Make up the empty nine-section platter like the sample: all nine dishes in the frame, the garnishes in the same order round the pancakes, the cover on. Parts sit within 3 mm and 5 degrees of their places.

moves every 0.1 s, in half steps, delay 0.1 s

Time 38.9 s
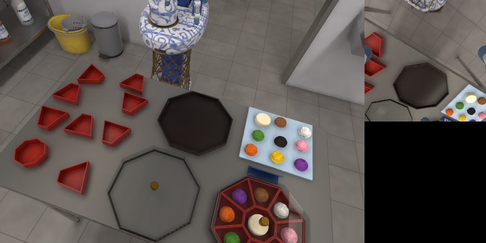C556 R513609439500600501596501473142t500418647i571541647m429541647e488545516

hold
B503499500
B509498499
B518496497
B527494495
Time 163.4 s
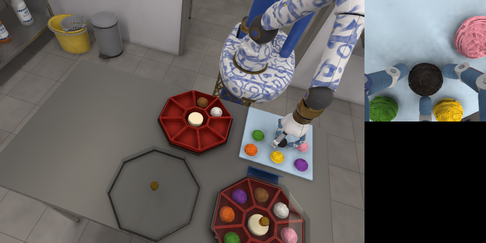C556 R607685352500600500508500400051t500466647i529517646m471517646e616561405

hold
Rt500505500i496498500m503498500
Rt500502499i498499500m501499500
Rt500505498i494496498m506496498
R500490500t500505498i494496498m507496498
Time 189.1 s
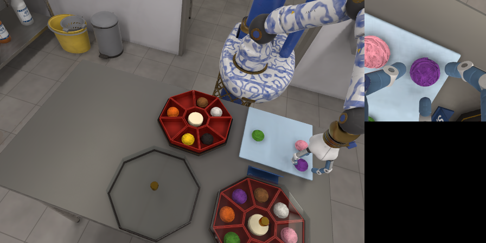C556 R621681329500600500457500410058t500463647i532519646m468518647e630575397

R498524500t500504499i497498499m504498499
R500518500t500507498i493496498m508495497
R500510500t500501500i499500500m502499500
Rt500498501i500500501m499501501
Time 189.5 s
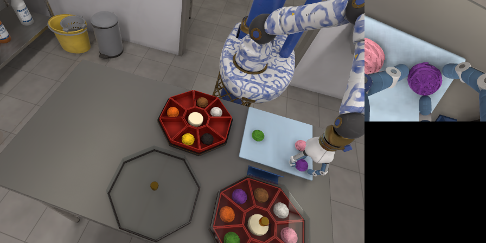C556 R621685329499600500457500410047t500468646i528516645m473515645e631577395

Rt500497501
Rt500502500i499499500m502499500
Rt500505500i496498500m504497500
Rt500505500i496498500
Rt500505500i496498500m504497500
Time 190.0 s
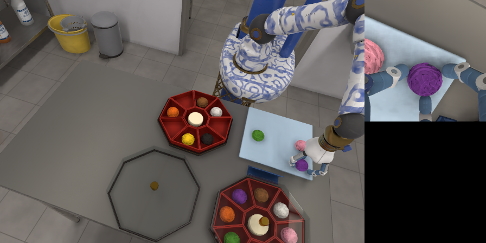C556 R621685328500600500457500410046t500469647i527516646m474515647e631577395

Rt500501500i496498500m501500500
Rt500503499i497498499m504498499
Rt500506498i493496498m508495497
hold
R500496500
R500482500
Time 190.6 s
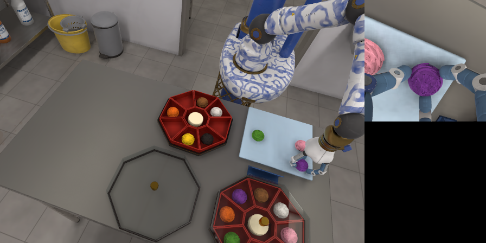C556 R621685329500600500457500410042t500471647i525515647m475514647e631577395

R498466502
R492454505
R483452513500502498500
R462460525
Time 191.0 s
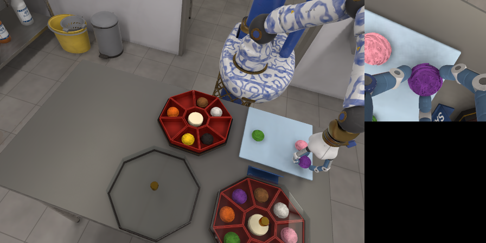C556 R619676330500600500456500410042t500471647i525515647m475514646e628571399

R439472539500502500500e474464528
R422484548498502500500e470464528
R416494554498504500500
R411498555500504500500
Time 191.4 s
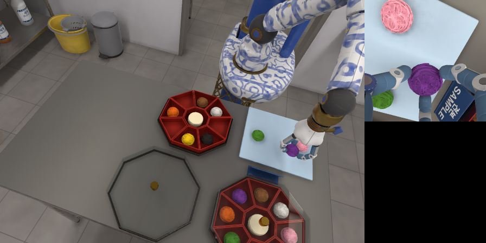C556 R606672338501600498455499411042t500471647i525515647m475514646e623565404

R411500555500504500500
R413500556500504500500
R413498556500504500500
R411500555500504500500e461482513
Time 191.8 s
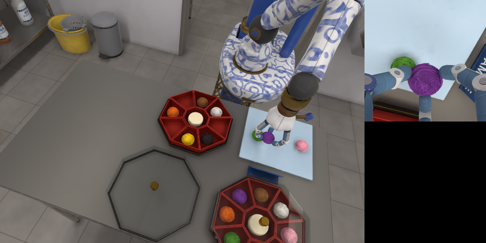C556 R584672352502600497452499412042t500471647i525515647m475514646e610556410

R411500555500504500500
R413500556500506500500
R413500556
R413500556500504500500
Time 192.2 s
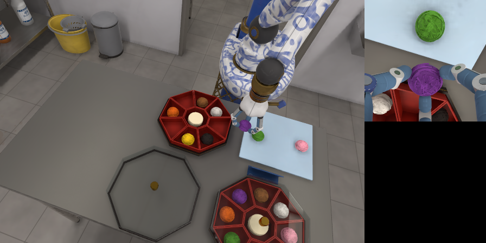C556 R568672363503600496449498414042t500471647i525515647m475514646e602554412

R411498555500506500500
R411498555e464498497
R413500556500504500500e467502491
R413502556500504500500i494496497m506497498
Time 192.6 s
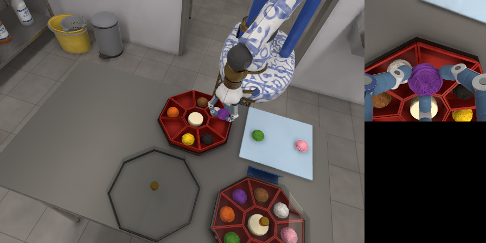C556 R549672375504600496447498415042t500471647i525515647m475514646e593552413

R413500558500504500500
R413500558500504500500
R415502556
R420506550500504502500
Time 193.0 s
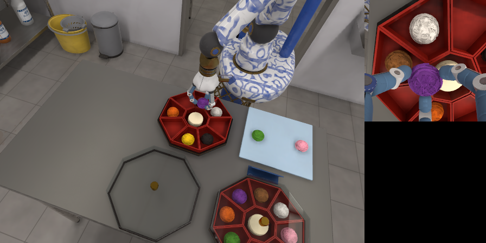C556 R527672388505600494444498417042t500471647i525515646m475514646e580554410

R431508543
R451512532
R470514520
R485508509
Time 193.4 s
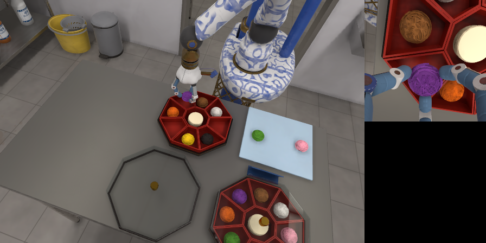C556 R516675396505600494443498418042t500471647i525514646m475514646e572556407

R496502502500502500500
hold
hold
R502514500500500502500e497508488
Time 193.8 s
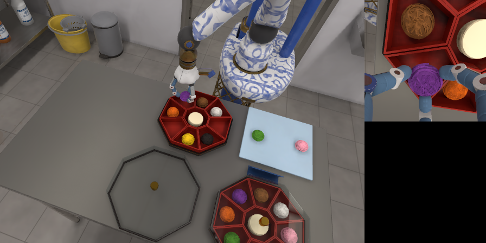C556 R516675396505600494442498418042t500471647i525514646m475514646e572557407

R502530500498500502500e489512483
R502532498
R502526500498500502500
R502518500i495497499m506495498
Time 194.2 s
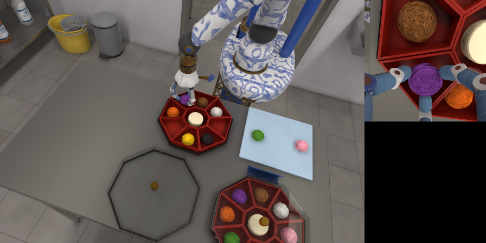C556 R516681396504600493442496418042t500471647i525514646m475514646e570559404

R500512500t500504498i496497499m505497498
R500506500t500501500i499499500m502499500
Rt500499500i500500499m500501500
Rt500499500i501501500m499501500
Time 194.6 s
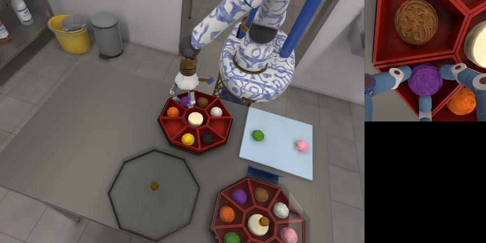C556 R516683396503600492442496418044t500470647i526515646m475515647e568560403

Rt500498500i501501500m498501500
Ri501501500
hold
R500498500
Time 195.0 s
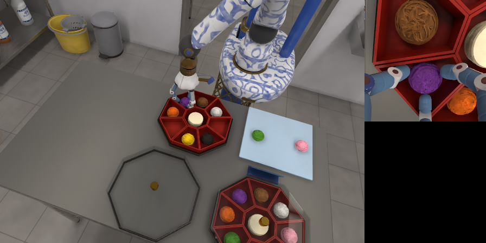C556 R516683396503600492442496418047t500468647i527515646m473515647e568560403

R500496500
R500496500
hold
hold
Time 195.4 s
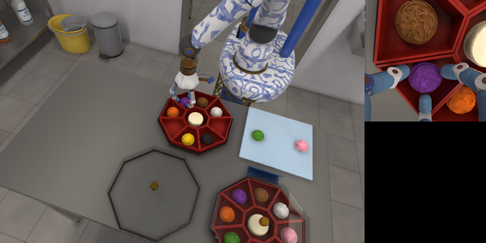C556 R516682396503600492442496418047t500468647i527516646m473516647e568559404

R500482500i500500501
R502464500t500497500i502501501m497502500
R514462495t500494500i505503501m495503500
R529470486m495503500
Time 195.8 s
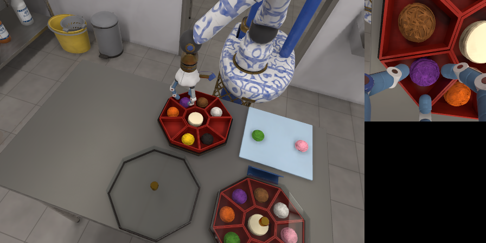C556 R517678396503600492442495418050t500467647i528516647m472516647e571558406

R554480474502502500500i503502500
R579488466502504500500
R593494461500504500500e558482527
R598498457500504498500
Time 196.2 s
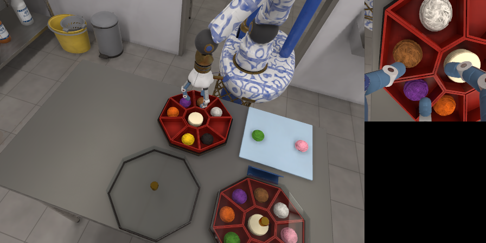C556 R530674390502600493441496419059t500462647i532519647m468519647e580553412

R598500455502504498500
R600500458502506500500
R600498458502506500500
R600498458
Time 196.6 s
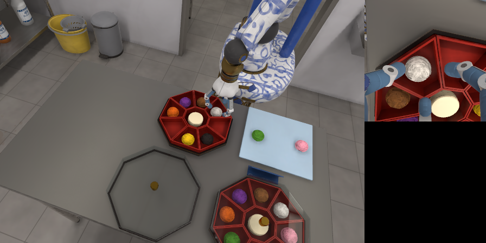C556 R554674380501600495438497422059t500462647i532519647m468519647e594550418

R600500456500504498500
R602500458502506498500e548506504
R602498458502506498500e552510500
R600498458500506498500e552510498
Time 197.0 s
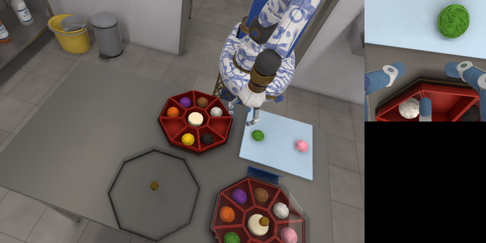C556 R573674372501600497435498424059t500462647i532519647m468519647e601551419

R600500458500504498500e550514496
R600500458502504498500
R602498456502506498500
R602498456
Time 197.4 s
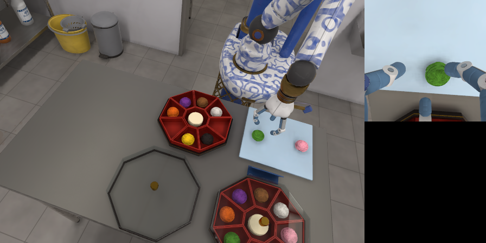C556 R598673361500600499432499427059t500462647i532519647m468519647e617555418

R600500458500504498500
R597502459502504498500
R591506461502504498500e555534486
R581508464
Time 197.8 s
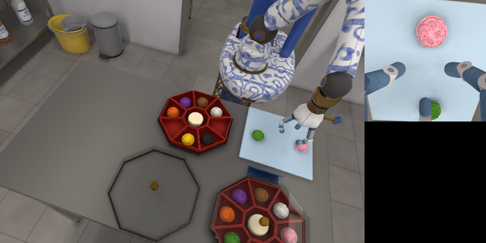C556 R616674354500600500430500429059t500462647i532519647m468519647e625559417

R558512474
R535514485500502498500
R515510493
hold
